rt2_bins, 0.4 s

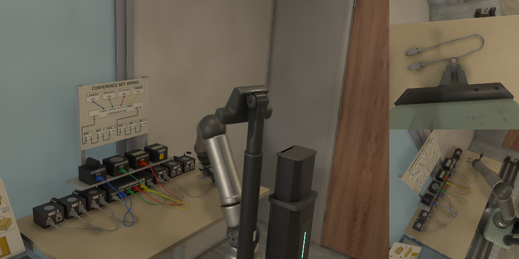R 443 -367 19, 1 -50 -87, -100 -2 0, 14. Base. Camera -650 1101 806, 62 -73 -28, -76 -65 4

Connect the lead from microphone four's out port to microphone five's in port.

0 129 130 138 128 128 138 255 128 128 128
